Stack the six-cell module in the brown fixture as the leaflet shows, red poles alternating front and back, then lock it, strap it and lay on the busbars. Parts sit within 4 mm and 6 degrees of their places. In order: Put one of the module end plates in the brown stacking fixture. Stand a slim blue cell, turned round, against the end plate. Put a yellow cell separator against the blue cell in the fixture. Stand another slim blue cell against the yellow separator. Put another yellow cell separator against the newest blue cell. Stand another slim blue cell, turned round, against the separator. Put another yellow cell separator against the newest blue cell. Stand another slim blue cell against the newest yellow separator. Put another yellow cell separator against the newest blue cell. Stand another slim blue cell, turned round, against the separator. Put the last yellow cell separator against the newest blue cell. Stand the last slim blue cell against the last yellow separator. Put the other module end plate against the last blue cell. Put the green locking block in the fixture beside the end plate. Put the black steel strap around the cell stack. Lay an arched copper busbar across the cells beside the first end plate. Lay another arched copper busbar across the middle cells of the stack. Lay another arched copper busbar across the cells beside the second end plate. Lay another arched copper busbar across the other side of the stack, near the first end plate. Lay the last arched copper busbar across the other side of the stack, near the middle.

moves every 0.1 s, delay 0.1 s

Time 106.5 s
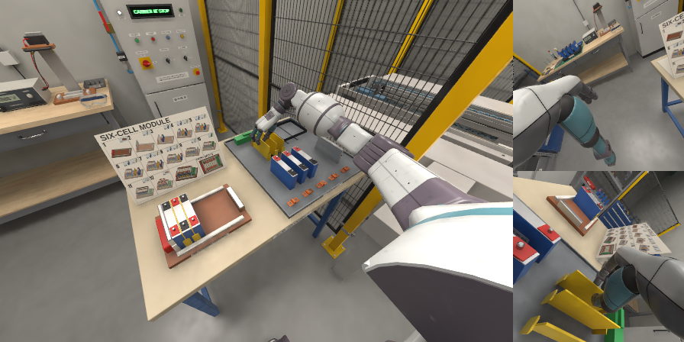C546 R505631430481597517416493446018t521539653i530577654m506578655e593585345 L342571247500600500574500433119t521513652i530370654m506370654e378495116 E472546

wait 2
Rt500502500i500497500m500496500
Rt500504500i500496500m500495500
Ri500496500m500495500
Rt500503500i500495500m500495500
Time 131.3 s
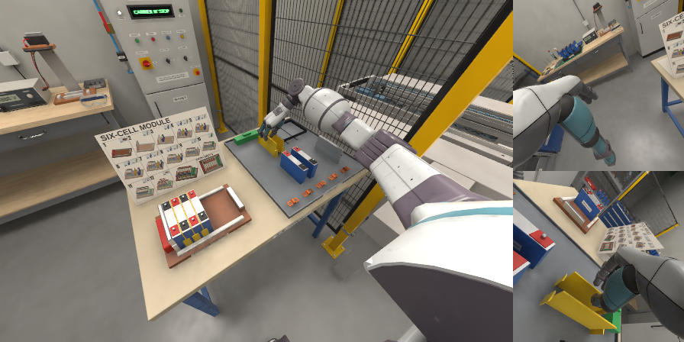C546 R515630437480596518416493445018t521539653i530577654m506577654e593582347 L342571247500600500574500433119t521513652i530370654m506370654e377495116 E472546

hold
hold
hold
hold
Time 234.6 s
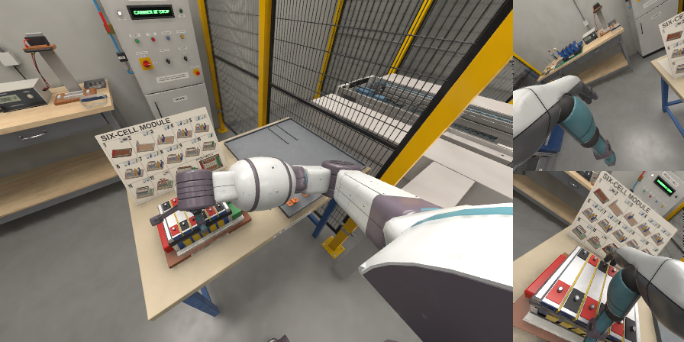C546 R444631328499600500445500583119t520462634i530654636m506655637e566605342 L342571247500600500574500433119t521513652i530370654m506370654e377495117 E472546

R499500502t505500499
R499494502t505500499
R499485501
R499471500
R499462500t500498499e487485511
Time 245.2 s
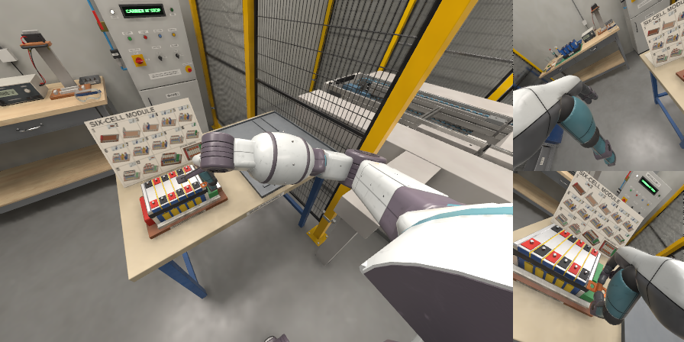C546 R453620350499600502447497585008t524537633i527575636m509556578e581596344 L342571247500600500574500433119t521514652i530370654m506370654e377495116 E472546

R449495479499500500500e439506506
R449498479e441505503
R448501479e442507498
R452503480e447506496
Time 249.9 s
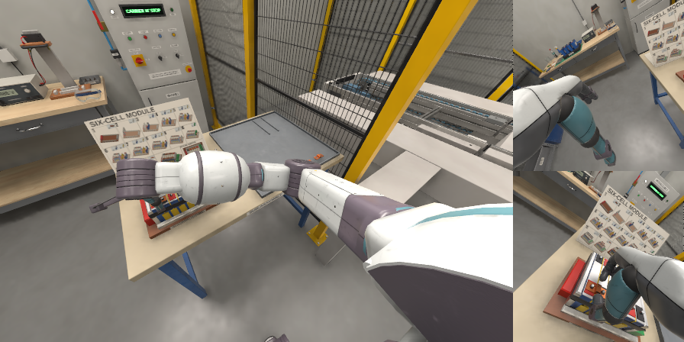C546 R414625335499600503449497586019t524531633i525586635m509554593e535604343 L342571247500600500574500433119t521514652i530370654m506370654e377495116 E472546

R529481512e525488511
R539487517e538490509
R547494521e549493506
R551498523e557494504
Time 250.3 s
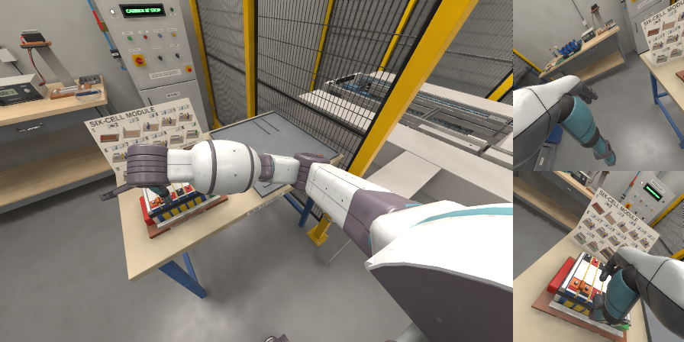C546 R424618339499600503449496586019t524531633i525586635m509554593e544600346 L342571247500600501574500433119t521514652i530370654m506370654e378495116 E472546

R553502523e560494500
R552504523e561492497
R551507523500499499500
R551511523
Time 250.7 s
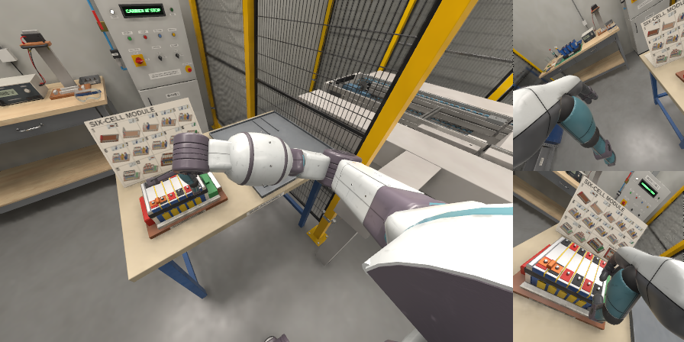C546 R444618348498600503449496586019t524531633i525586635m509554593e568597346 L342571247500600501574500433119t521514652i530370654m506370654e377495116 E472546

R551513522
R551514523e562485485
R551515522e561481484
R551515523
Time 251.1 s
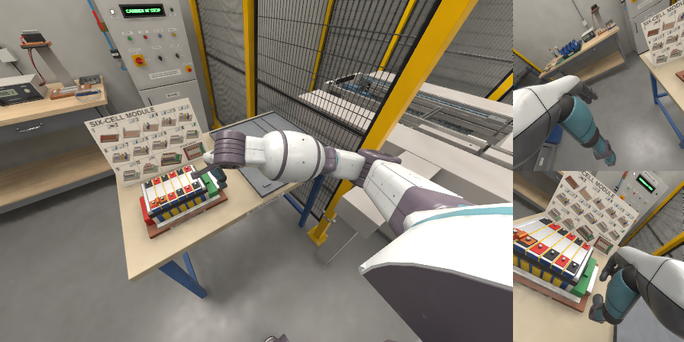C546 R465623357499600503448497585019t524531633i525586635m509554593e593593342 L342571247500600501574500433119t521514652i530370654m506370654e377495116 E472546

R550515522
R548514522
R546514520499499500500
R544514519
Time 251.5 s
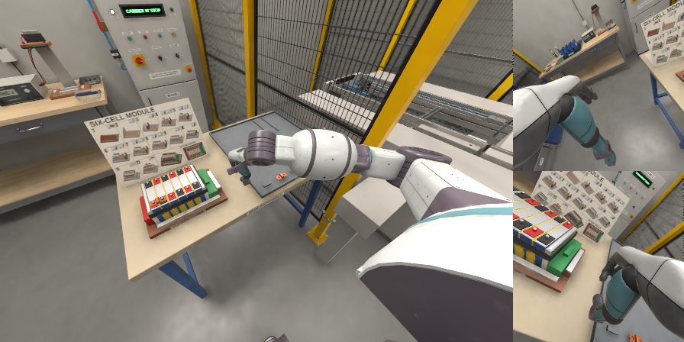C546 R485629366499600503448497585019t524531633i525586635m509554593e615585334 L342571247500600501574500433119t521514652i530370654m506370654e377495116 E472546

R542513519e538473481
R540513518e533473482
R539514518e530473483
R539515517e527477482
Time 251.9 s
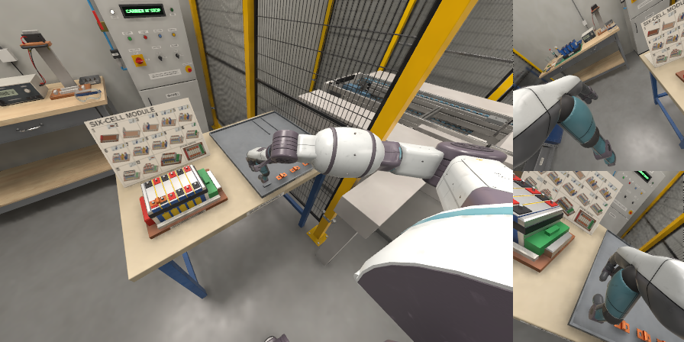C546 R502635374499600502447498585019t524531633i525586635m509554593e630575326 L342571247500600501574500433119t521514652i530370654m506370654e377495116 E472546

R540516517
R540516518
R537516517
R533515515
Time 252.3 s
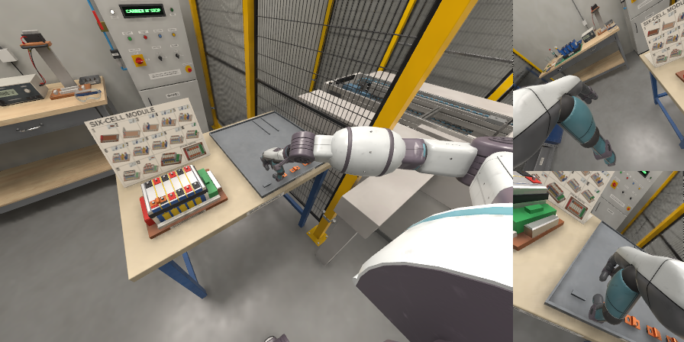C546 R518641381499600502447498585019t524531633i525586635m509554593e640566319 L342571247500600501574500433119t521514652i530370654m506370654e377495116 E472546

R526511512500499500500
R518508508
R509504504
R504502502
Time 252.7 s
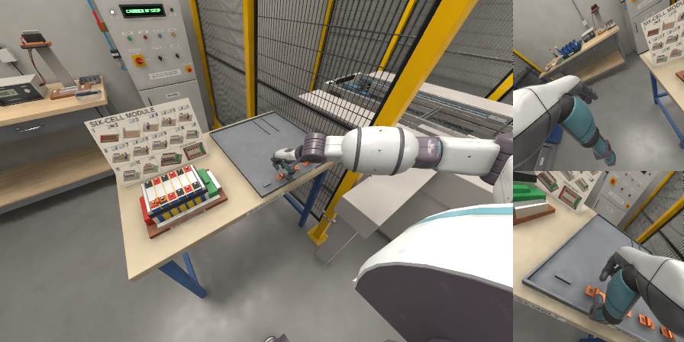C546 R529646385499600502447498584019t524531633i525586635m509554593e645561315 L342571247500600500574500433119t521514652i530370654m506370654e377495116 E472546

hold
hold
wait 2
R500506499
R500511499
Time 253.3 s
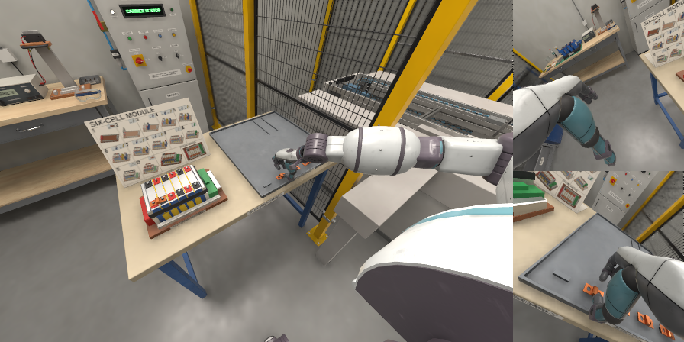C546 R530646386499600502447498585019t524531633i525586635m509554593e645560314 L342571247500600500574500433119t521514652i530370654m506370654e377495116 E472546

R500515500
R499513500500500501500
R499508500
R500503500
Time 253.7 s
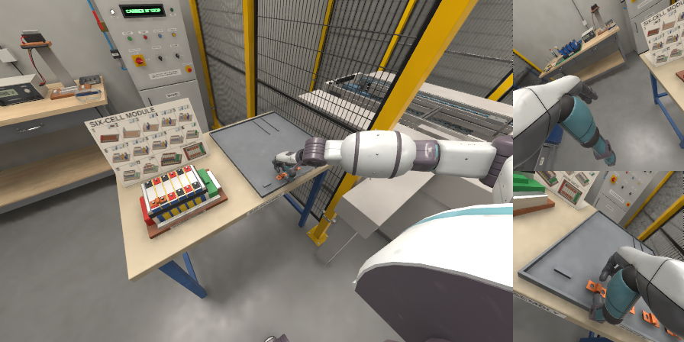C546 R530651386499600502447498585019t524531633i525586635m509554593e644563315 L342571247500600500574500433119t521514652i530370654m506370654e377495116 E472546

hold
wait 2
R500502500t500502500i500497500
Rt500504500i500495500
hold
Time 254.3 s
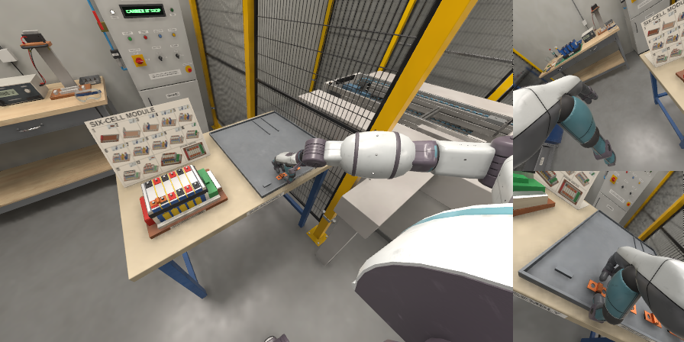C546 R530651386498600501447498585018t524531633i525585635m509554593e644563315 L342571247500600500574500433119t521514652i530370654m506370654e377495117 E472546

Ri500495500
Rt500502500i500495500
Ri500495500
Rt500503500i500495500
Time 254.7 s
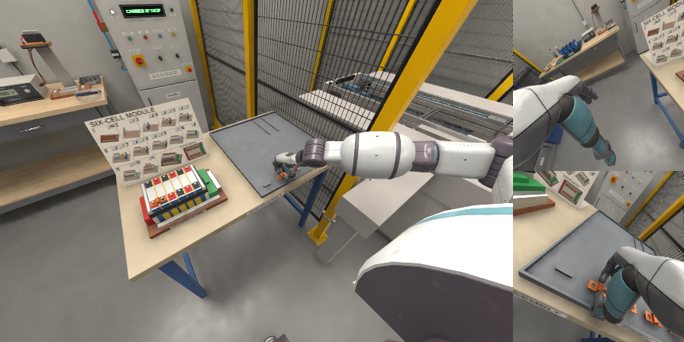C546 R530651386498600502447498585011t524535633i526579635m509554593e644563315 L342571247500600500574500433119t521514652i530370654m506370654e377495116 E472546

Ri500498500
Rt501500500
Rt501501499i501497498m500500498
Rt501504498i501495497m500499496
hold
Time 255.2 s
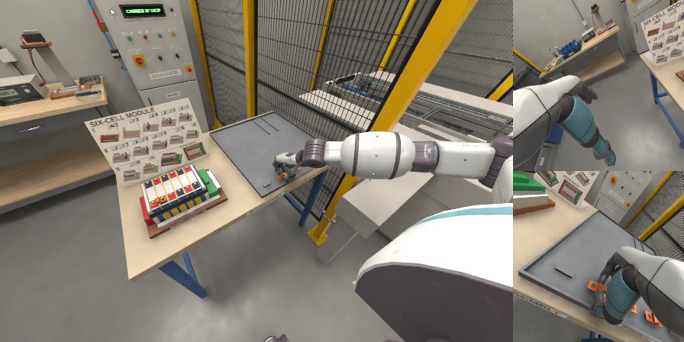C546 R530652386498600502447497585008t524536633i527576635m509554592e644563315 L342571247500600500574500433119t521514652i530370654m506370654e377495116 E472546

R499498500t500505499i501495499m500500496
R498494499m500500496
R492488497t500505499m500500496
R482482492t501506499i501494498m500500496
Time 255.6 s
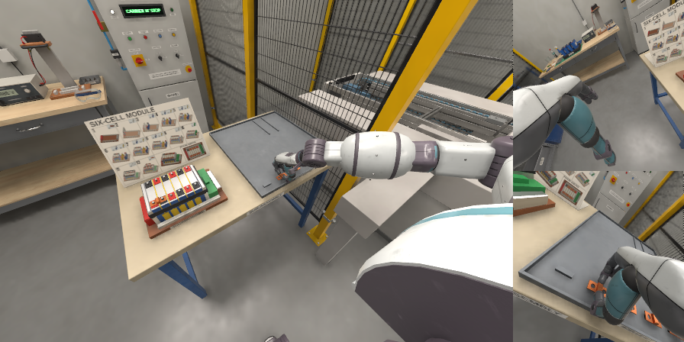C546 R530651386498600502447497585007t524537633i527575635m509554587e644563315 L342571247500600500574500433119t521514652i530370654m506370654e377495116 E472546

R469478487
R461477484m500500496e483515515
R456478481
R454478481m500501497
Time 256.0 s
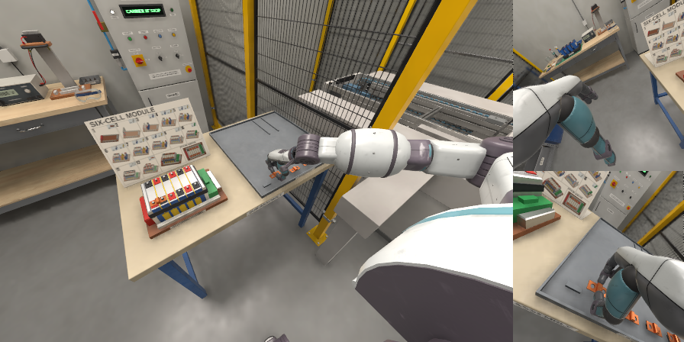C546 R519643381498600502447497585007t524537633i527575636m509554582e641566318 L342571247500600500574500433119t521514652i530370654m506370654e377495116 E472546

R453480480
R453481481
R453482480e462526523
R453483480e459524524
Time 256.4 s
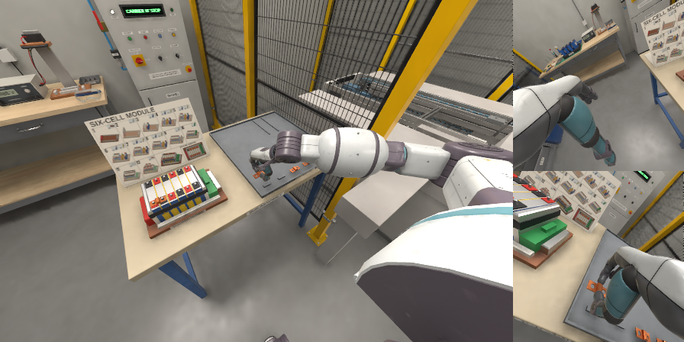C546 R500635374498600502447497585007t524537633i527575636m509555579e629576326 L342571247500600500574500433119t521514652i530370654m506370654e377495116 E472546

R452484480e455523524
R451485479
R450484479
R450485479
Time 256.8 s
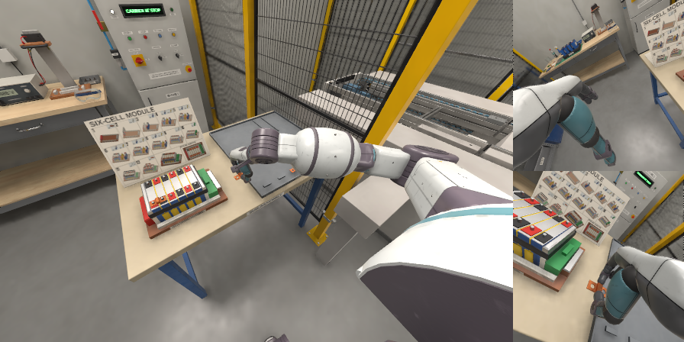C546 R481628365498600502447497584007t524537633i527575636m509555579e612586335 L342571247500600500574500433119t521514652i530370654m506370654e377495116 E472546

R450485479e442516520
R450485479e440513518
R450486479e439511516
R450489479e439511512
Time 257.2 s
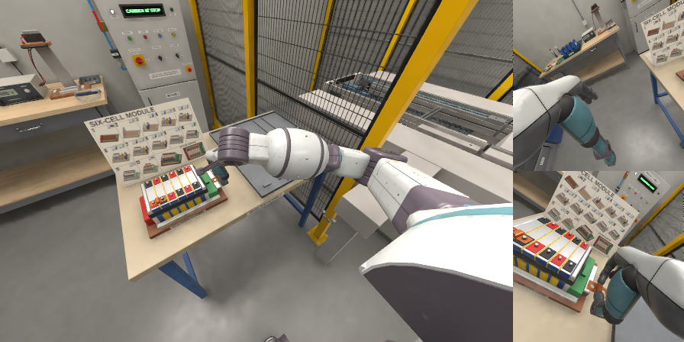C546 R461622357498600502447497584007t524537633i527575636m509555579e589593343 L342571247500600500574500433119t521514652i530370654m506370654e377495116 E472546

R450493479e440509509
R450496479e441509505
R453501480e445509501
R458505482e453508499
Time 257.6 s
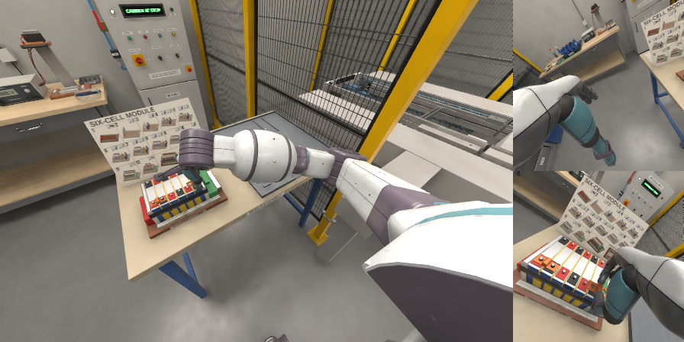C546 R441618349499600502447497585007t524537633i527575636m509555579e565597347 L342571247500600500574500433119t521514652i530370654m506370654e377495116 E472546

R468506486e465506498
R479507491500500500500e478505497
R489504495
hold
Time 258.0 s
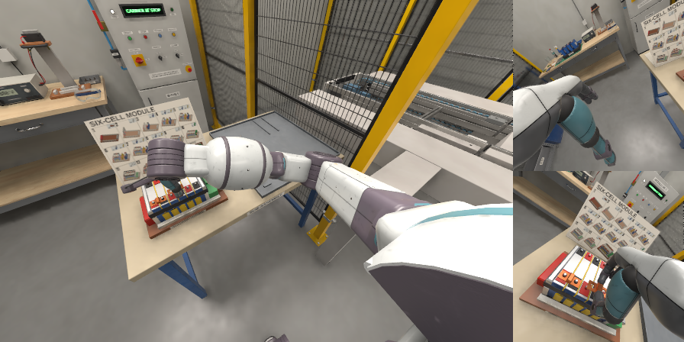C546 R427620343499600502447498584007t524537633i527575636m509555579e550600346 L342571247500600500574500433119t521514652i530370654m506370654e378495116 E472546

hold
hold
hold
hold
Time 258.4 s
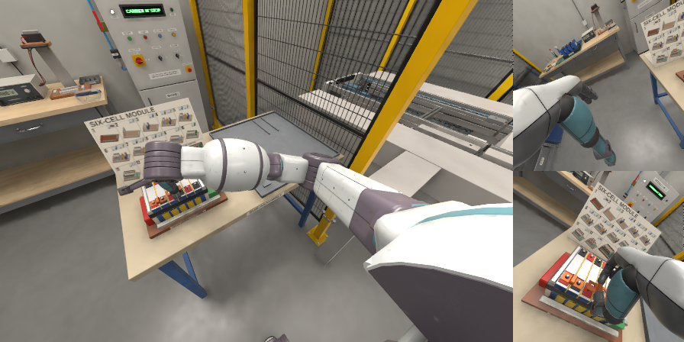C546 R426621342499600502447497584007t524537633i527575636m509555579e549600346 L342571247500600500574500433119t521514652i530370654m506370654e377495116 E472546

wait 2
R500502501500501500500
R500505501500502500500
R500509500500502499500
R500511500500502499500
R500510501
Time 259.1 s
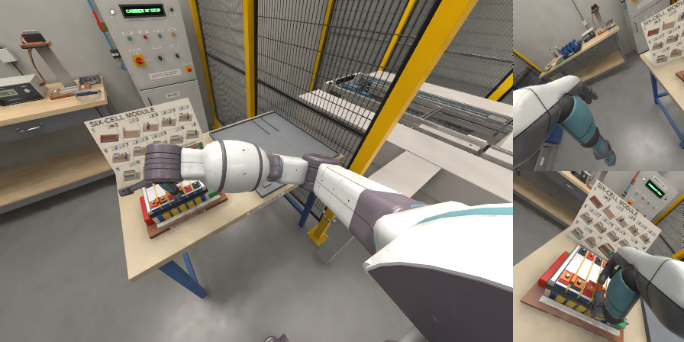C546 R426623343499600502448498585007t524537633i527575636m509555579e549601345 L342571247500600500574500433119t521514652i530370654m506370654e377495116 E472546

R500508501
hold
hold
hold
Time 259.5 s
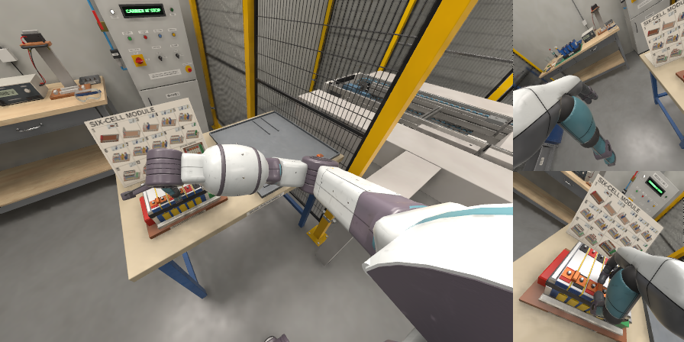C546 R426626343500600502449498586007t524537633i527575636m509555579e549603345 L342571247500600500574500433119t521514652i530370654m506370654e377495116 E472546

hold
Rt500503499i500497499
Rt500500499i500499500
Rt500499500i500501500
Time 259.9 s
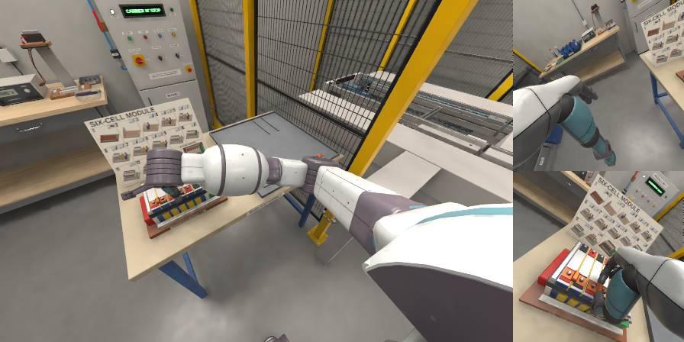C546 R426626343500600502449498586007t524537633i527575636m509555579e549603345 L342571247500600500574500433119t521514652i530370654m506370654e377495116 E472546

hold
Rt500499500i500501499
Rt500498500i500501500
Rt500494501i499505499m500500501
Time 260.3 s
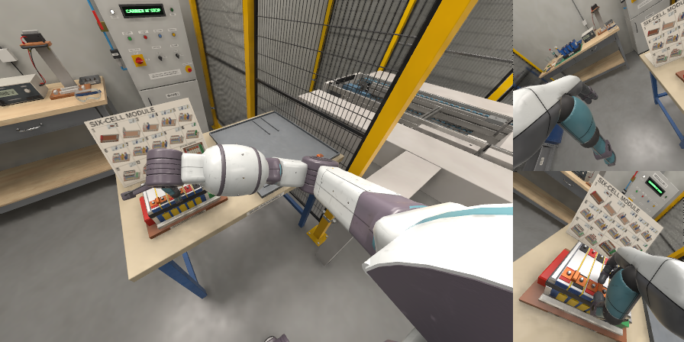C546 R426626343500600502449498586010t524536633i527577636m509555579e549603345 L342571247500600500574500433119t521514652i530370654m506370654e377495116 E472546

Rt501492500i499510499m500499506
Rt500496499i499508499m500500507
Rt500500499i499504500m500500508
Rm500500507
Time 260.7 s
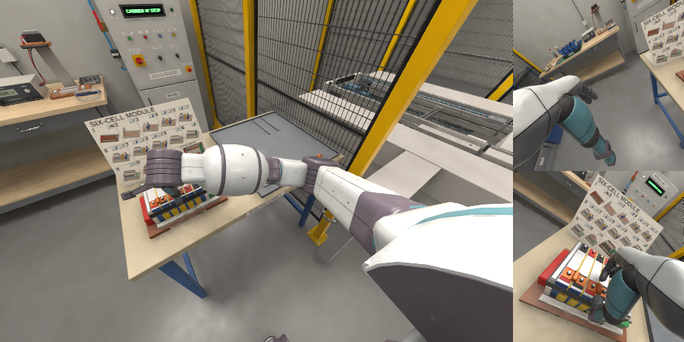C546 R426626343500600502449498586021t524529633i526586635m509554586e549603345 L342571247500600500574500433119t521514652i530370654m506370654e377495116 E472546

Rm500500506
Rt500501500
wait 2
R500499500
R500496500
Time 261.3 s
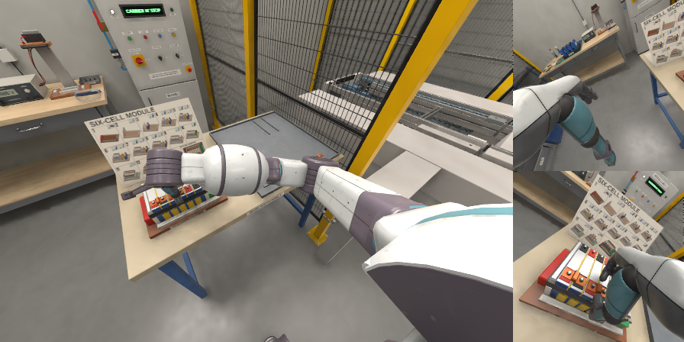C546 R426626343500600502449498586019t524531633i525586635m509554593e549603345 L342571247500600500574500433119t521514652i530370654m506370654e377495116 E472546

R500491500
R506486502
R515481507e513489507
R527482513e527487507
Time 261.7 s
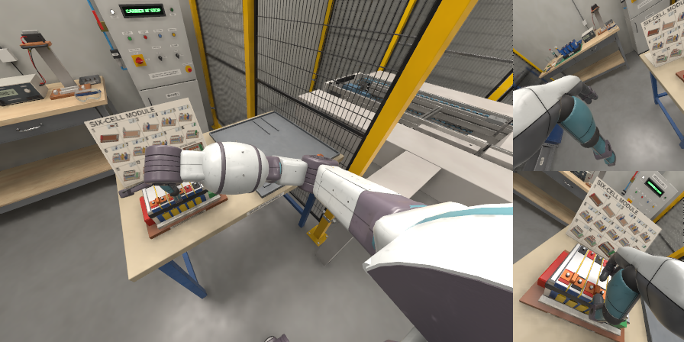C546 R427623343500600502449498586019t524531633i525586635m509554593e549602345 L342571247500600500574500433119t521514652i530370654m506370654e377495116 E472546

R537487517e540489505
R545497520e551492501
R549503521e557493497
R550505523500499500500e560491494
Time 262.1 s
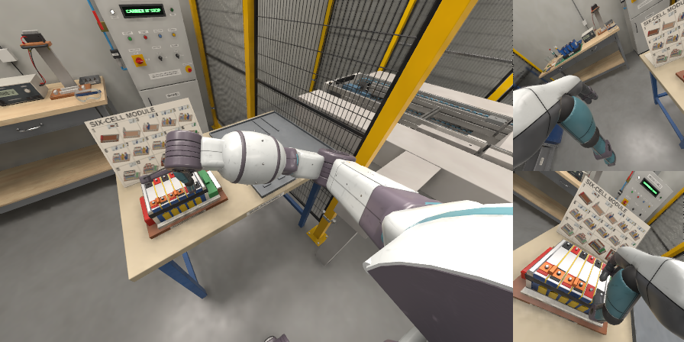C546 R440618349500600502449498586019t524531633i525586635m509554593e563597347 L342572247500600501574500433119t521514652i530370654m506370654e377495116 E472546

R551507523e562489491
R551509523e562488488
R551509523e561484486
R551510523
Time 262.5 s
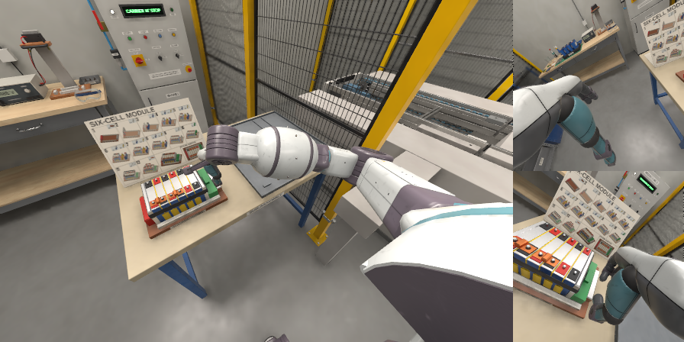C546 R461621358499600503448498585019t524531633i525586635m509554593e588593344 L342571247500600501574500433119t521514652i530370654m506370654e377495116 E472546

R550509523
R547509522
R545509521500499501500
R543509519
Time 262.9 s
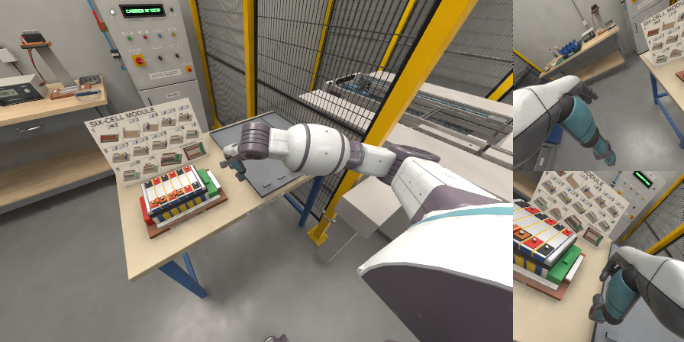C546 R481624367500600502448498586019t524531633i525586635m509554593e610586337 L342571247500600501574500433119t521514652i530370654m506370654e377495116 E472546

R542509519e540474481
R541510518
R541511519500500500500
R541512519
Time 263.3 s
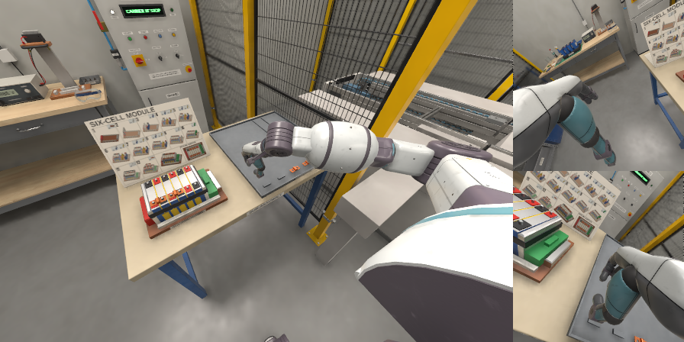C546 R498628375499600502447497585019t524531633i525586635m509554593e626577329 L342571247500600501574500433119t521514652i530370654m506370654e377495116 E472546

R541512519
R541512519
R542514519500499500500
R541515519
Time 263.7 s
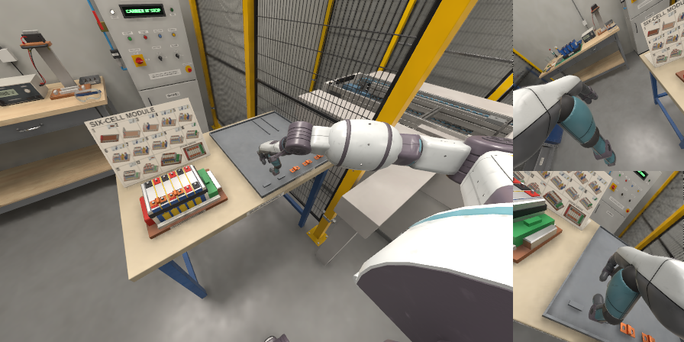C546 R514633382499600502447498585019t524531633i525586635m509554593e638567321 L342571247500600501574500433119t521514652i530370654m506370654e377495116 E472546

R541515519
R541516519
R541516519
R539516517
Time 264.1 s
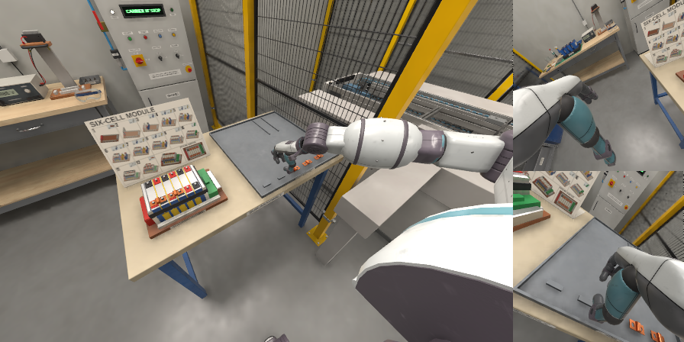C546 R531639390499600502447498584019t524531633i525586635m509554593e645559315 L342571247500600501574500433119t521514652i530370654m506370654e377495116 E472546

R535515516
R528512513
R519508509
R510504504
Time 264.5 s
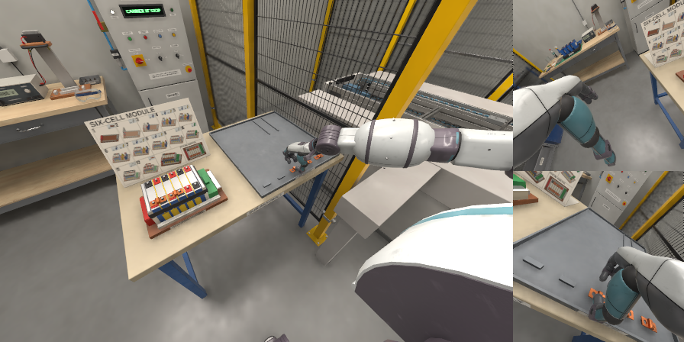C546 R545645396499600502447498585019t524531633i525586635m509554593e649553311 L342571247500600500574500433119t521514652i530370654m506370654e377495116 E472546

R504502501500499500500
hold
R500500500500500500500
hold
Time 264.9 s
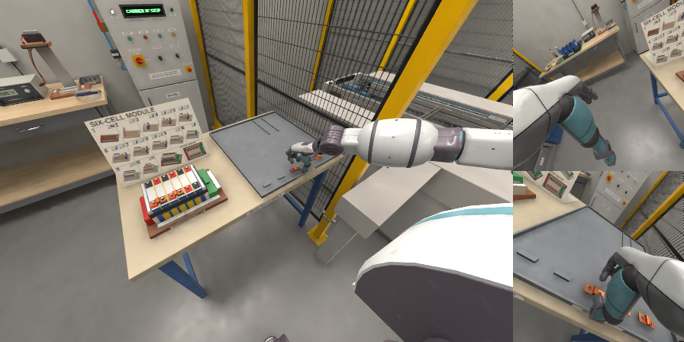C546 R548646397498600502446498584019t524531633i525586635m509554593e650552310 L342571247500600500574500433119t521514652i530370654m506370654e377495116 E472546

hold
R499505500
R499510501
R499514501500501500500
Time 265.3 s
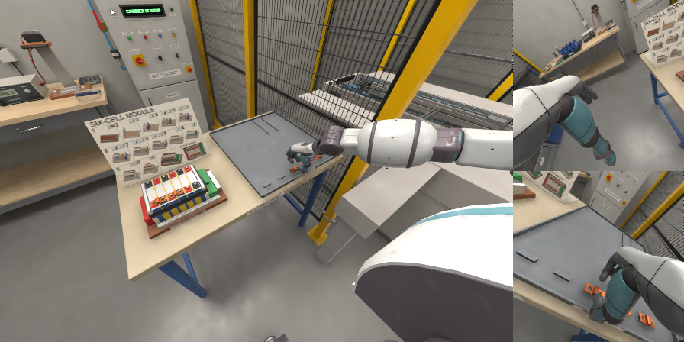C546 R548648397498600502446498584019t524531633i525586635m509554593e650553310 L342571247500600500574500433119t521514652i530370654m506370654e377495116 E472546

R500512501
R500508500
hold
hold
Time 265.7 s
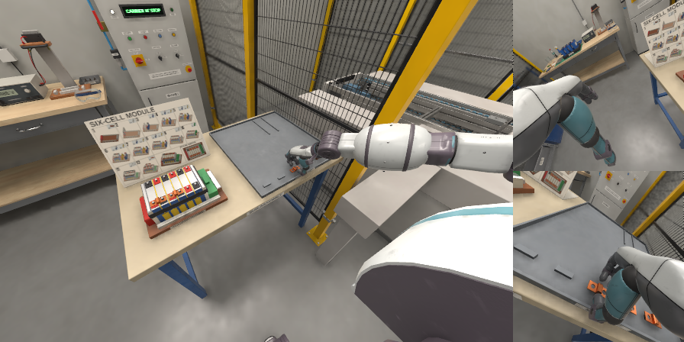C546 R547651398498600502447498585019t524531633i525586635m509554593e649555311 L342571247500600500574500433119t521514652i530370654m506370654e377495116 E472546

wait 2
Rt500503500i500497500
Rt500504500i500495500
hold
Rt500503500i500495500
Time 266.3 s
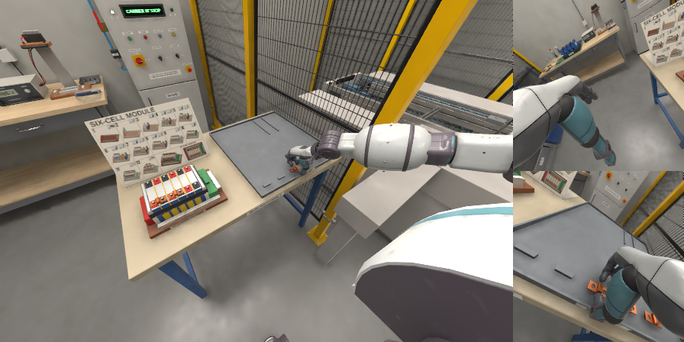C546 R547651398499600502447498585015t524533633i526583635m509554593e649555311 L342571247500600500574500433119t521514652i530370654m506370654e377495116 E472546

Ri500495500
Ri501495500
Rt500502500i501495500
Rt500503500i500499500
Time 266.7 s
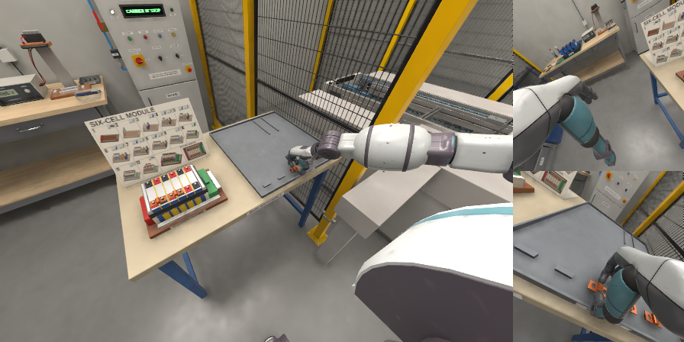C546 R547652398499600502447498585009t524536633i526577635m509554593e649555311 L342571247500600500574500433119t521514652i530370654m506370654e377495116 E472546

Rt501500500i500499499
Rt500502499i500497498m500500497
Rt501503498i501495497m500499496
Rm500500496
